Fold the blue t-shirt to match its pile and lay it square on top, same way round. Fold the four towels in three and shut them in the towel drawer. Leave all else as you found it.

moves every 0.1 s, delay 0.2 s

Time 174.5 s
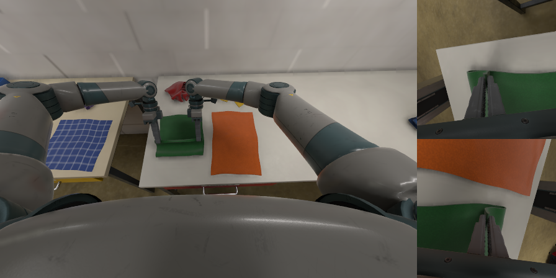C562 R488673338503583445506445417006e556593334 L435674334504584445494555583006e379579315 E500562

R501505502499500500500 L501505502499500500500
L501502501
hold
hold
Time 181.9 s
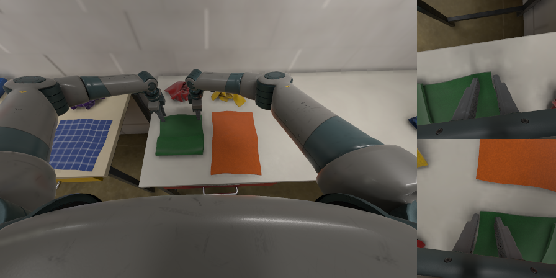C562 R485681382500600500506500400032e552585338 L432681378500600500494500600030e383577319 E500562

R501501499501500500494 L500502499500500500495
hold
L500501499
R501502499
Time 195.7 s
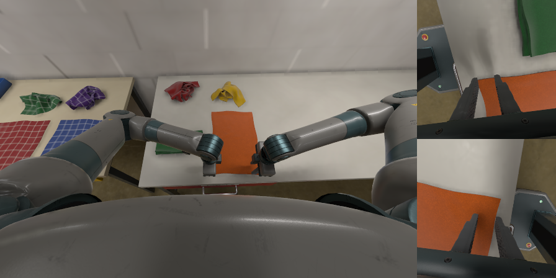C562 R556673300499600504500504400036e634577312 L503672299499600504500496600036e421611319 E500562

R510503495498500500500 L510503495
L504501497499500500500
L501500498
hold
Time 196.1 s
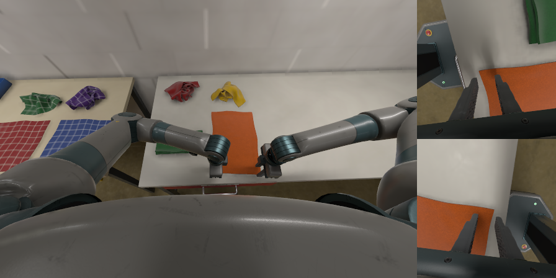C562 R562675298499600501500501400036e639575306 L508674297500600500500500600036e427614319 E500562

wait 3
R497499499 L498499500
L497499500
hold
hold
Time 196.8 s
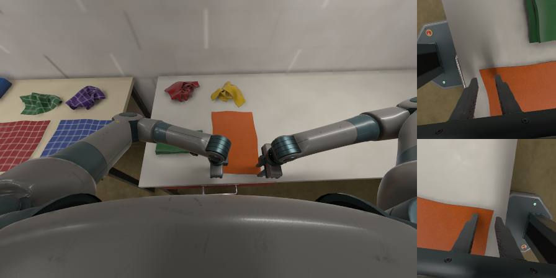C562 R562675298499600501500501400036e640575306 L508675297499600500501500600036e427614319 E500562

hold
hold
R500505499 L500505499
R500510500499500499500 L500511500
R500513500 L500514500500499499500
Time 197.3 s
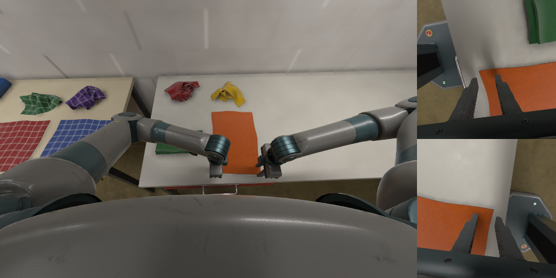C562 R562675298499600501500501400036e640575306 L508674297499600500501500600036e427614319 E500562

R499511500 L499512500
R499507499 L499507500
hold
hold
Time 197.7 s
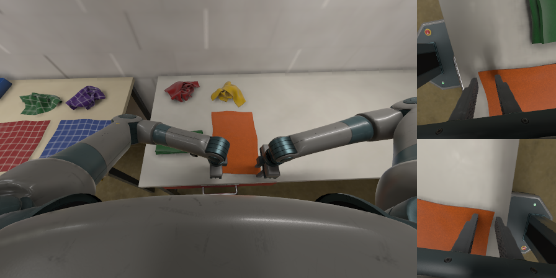C562 R562678298500600500500500400036e639577307 L508678298500600500500500600036e426615317 E500562

hold
L499500499
R499500499 L499501499
R499501499 L499502499
R499502499 L499502499
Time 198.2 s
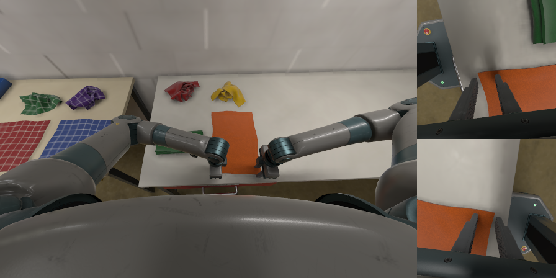C562 R562679298500600500500500400036e638578307 L508679298500600500500500600036e426616317 E500562

R499502499 L500502499
R499502499 L500502499
R499502499 L500503499
R499502499 L499503499
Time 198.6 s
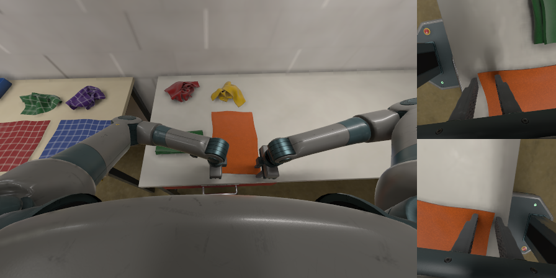C562 R562680298500600500500500400036e638578307 L508680298500600500500500600036e426616317 E500562

L499503499
hold
hold
R500502499
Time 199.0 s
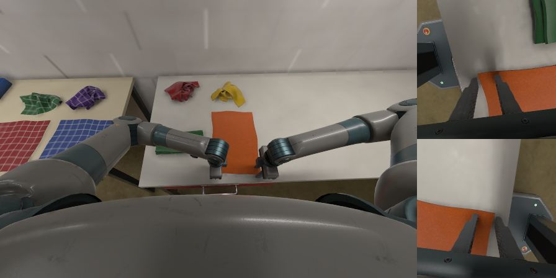C562 R562681299500600500500500400036e638579307 L508681298500600501500499600036e426616317 E500562

L499501499
R500501499
R499501499499500500494 L499502499499500500493
hold
R499501499500500500493 L499502499499500500490
hold
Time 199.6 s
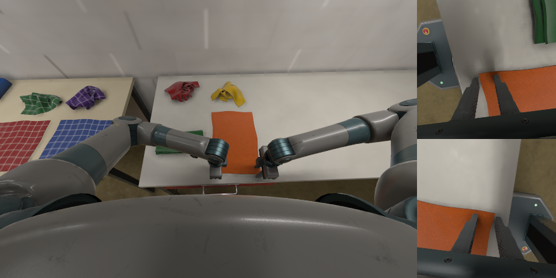C562 R562681299500600500500500400030e638579306 L508681298500600501500499600029e426616317 E500562

R500502498 L499502498500500500510
hold
R500501498499500499497 L499501500500500500493
hold
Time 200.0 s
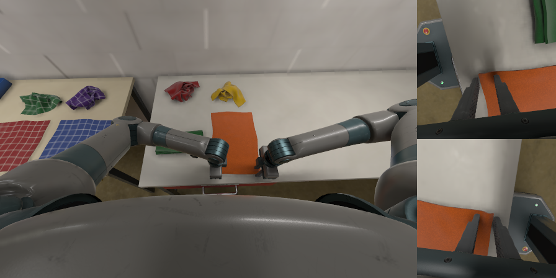C562 R562681299500600501500501400030e638579306 L508681298500600501500499600032e426616317 E500562

R499502498 L499502499
R499502498499500500500
R500502498499500500495 L499502499499500500497
R500501498
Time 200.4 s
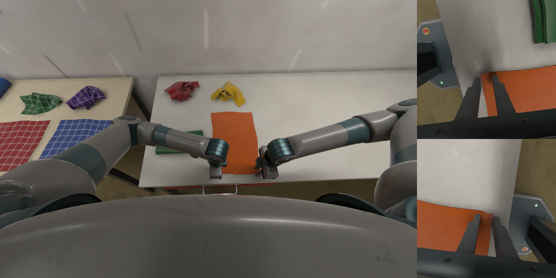C562 R562681299500600500500500400027e638579307 L509681298500600501500499600025e426616317 E500562

R500501498499500500495 L499502499499500500495
R500502498
R500502498499500500496 L499502498500500500495
hold
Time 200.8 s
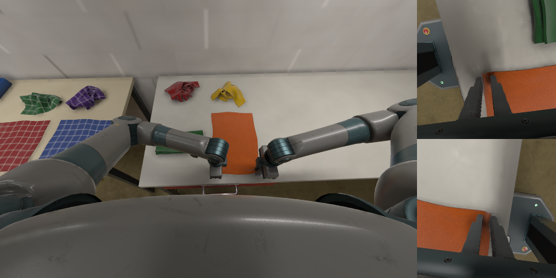C562 R562681299500600500500500400017e638579306 L509681298501600500500500600017e426616317 E500562

R500501498500500499493 L499502498500500500495
R500502498500500499493
hold
hold
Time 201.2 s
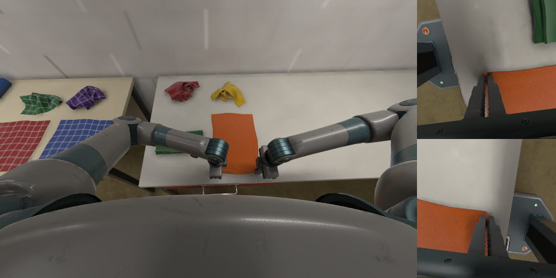C562 R562681299500600500500500400006e638579306 L509681298501600501500499600007e426616317 E500562

R500501498
R500501498499500500490
R500502498
hold
hold
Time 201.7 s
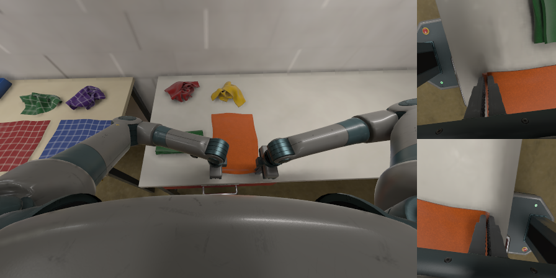C562 R562681299500600500500500400005e638579307 L509681298501600501500499600007e426616316 E500562

R500501498
hold
R500502498
hold
hold
R500501498
hold
R500502498
hold
hold
R500501498
hold
R500502498
hold
hold
R500501498
hold
R500502498
hold
hold
hold
R500501498
hold
R500502498
hold
hold
hold
R500501498
hold
R500502498
hold
hold
hold
R500501498
hold
R500502498
hold
hold
hold
hold
R500501498
hold
R500502498
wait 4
R500500499 L498501499499500501500
R500498499498500500500 L498499500498500501500
R500495501497500500500 L499496501497500500500
R500491503495501500500 L499492503495500500500
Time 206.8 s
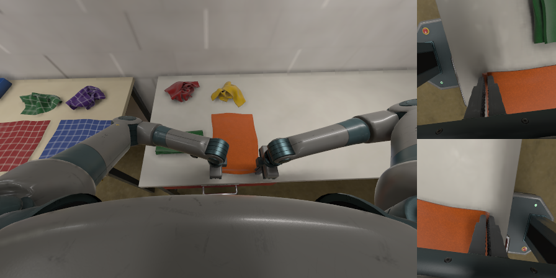C562 R562681299500600500500500400005e638579306 L509681298500600501500499600007e426616317 E500562

R499486506494501500500 L499487505493500500500
R499482508492500500500 L499483508492500500500
R499479511491500500500 L500479511491500500495
R499477514490500500500 L500477515490500500500
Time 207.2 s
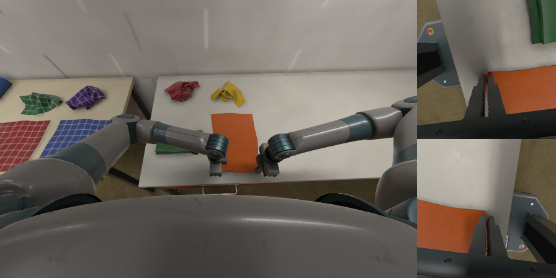C562 R562678300500600495499495400005e639576307 L508679299500600495500505600006e425615318 E500562

R500476518490500499500 L500476518490500500500
R500476521490500500500 L500476521490500500500
R500479524490500500500 L499479523490500500500
R500482526489500500500 L499482526490500500500
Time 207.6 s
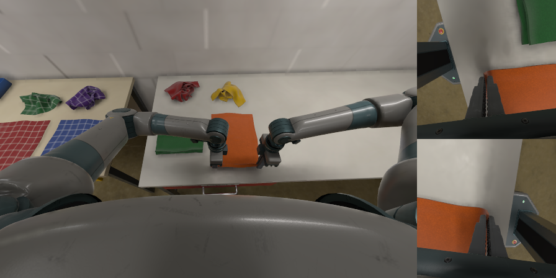C562 R562671304500599485500485401004e638568310 L509672304500599484500516599004e424610321 E500562

R500486527490500500500 L500486528490500500500
R499488529490500500500e486489516 L500489529491500500500
R499492530491500500500e485492516 L500493530491500500500
R500495531491500500500 L500496530491500500500
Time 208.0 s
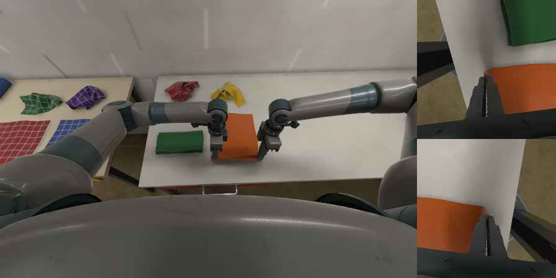C562 R562665313500596473500473404004e636562314 L509665312500596473500527596004e424604324 E500562

R500500530491500500500 L500500530491500500500
R500504530491500500500 L500504530492500500500
R500507529492500500500 L499508529492500501500
R500510528492500500500 L499511528492500501500
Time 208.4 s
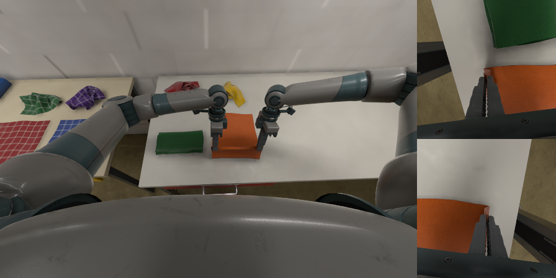C562 R562664323500593462500462407004e631561319 L509664323500593462500538593004e426601327 E500562

R500512527492500500500 L499513527492500500500
R500514526492500500500 L499514526492499500500
R499516523493500500500 L499515523493500500500
R499516519494500500500 L499516519494500500500
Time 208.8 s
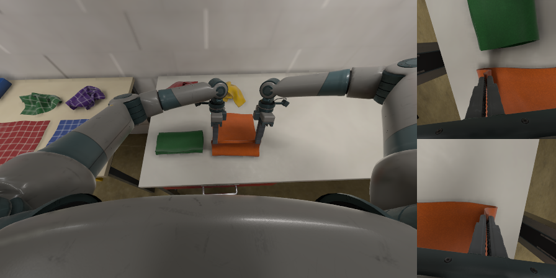C562 R562667333500588453500453412004e623565323 L509667333500588453500547588004e432600328 E500562

R500515515495500500500e475516512 L499515515495500500500
R500514512496500499500e476514511 L499514512496500500500
R500512508497500499500e480512509 L499512508497500500500
R499510505497500500500 L499511506
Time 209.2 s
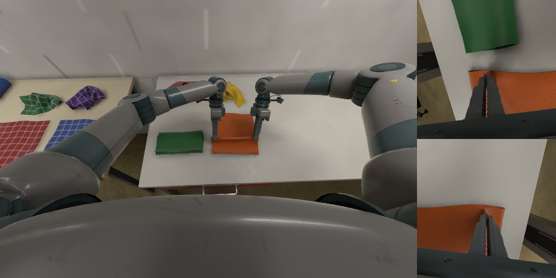C562 R562672341499584446500446416004e615571327 L509673340500584446500554584004e440601328 E500562

R500507503498500500500 L499508503499500500500
R500504502 L499504502
L499502500
hold
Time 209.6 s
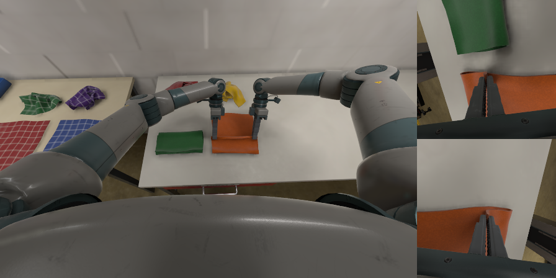C562 R562676343499582443500443418004e611574329 L509677343500582443500557582004e444601328 E500562

hold
hold
R499499499500500500520 L499499499499500500520
hold
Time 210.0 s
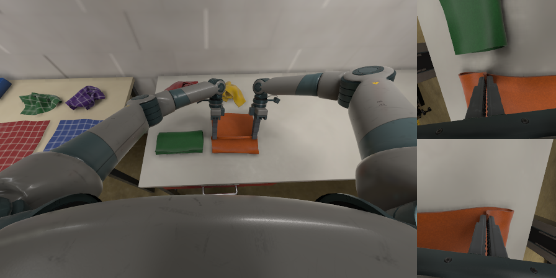C562 R562677344500582443500443418004e610574329 L509678343500582443500557582004e445601328 E500562

hold
hold
hold
hold
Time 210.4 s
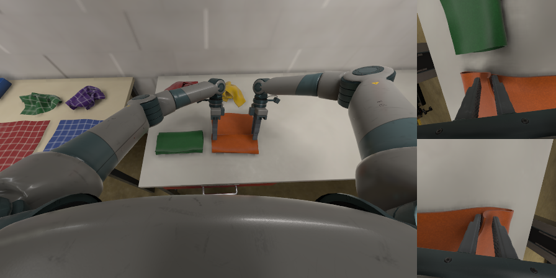C562 R562677344500582443500443418024e610574329 L509677343500582442500558582024e445601328 E500562

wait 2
L499499499
R499498502 L499498502
R499496505 L499496505
R500493508 L499494508
R500491510 L499492510
R499488511 L499488511
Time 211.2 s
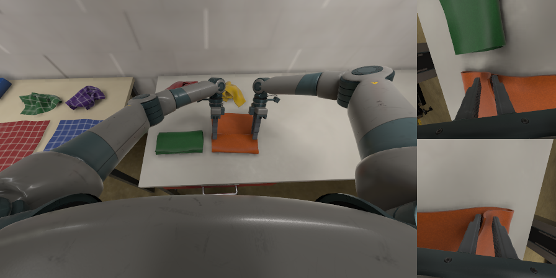C562 R562676345500582442500442418024e609574330 L509677344500582442500558582024e446601328 E500562

R499485510 L500485510
R499481509 L500481509
R499479508 L500479508501500500500
R499482511504500499500 L499482510505500500500
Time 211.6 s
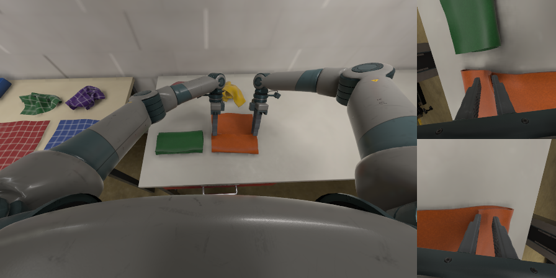C562 R562673349500582442500442418024e608573330 L509673348500582442500558582024e448598329 E500562

R499488514508500499503e502486502 L499487514509500500503
R499492520513500499500 L499491520513500500500e491486507
R500494525516500500503 L499493525516500500500
R500495528518500500500 L499495528518500500500
